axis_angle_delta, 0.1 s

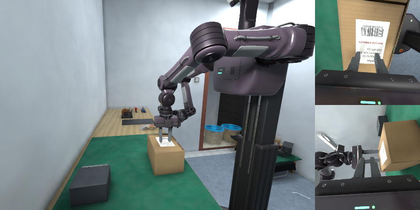R 347 -191 183, 71 71 -1, 0 0 -100, 13. L 418 -45 140, 0 0 -100, -100 -1 0, 35. Base. Camera 611 606 442, -22 -96 -18, -98 22 3

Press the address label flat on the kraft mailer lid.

right position: -1.1 -1.0 0.9; rotation: 0.61 -0.62 0.50 0.3
left position: -0.1 -1.6 -0.5
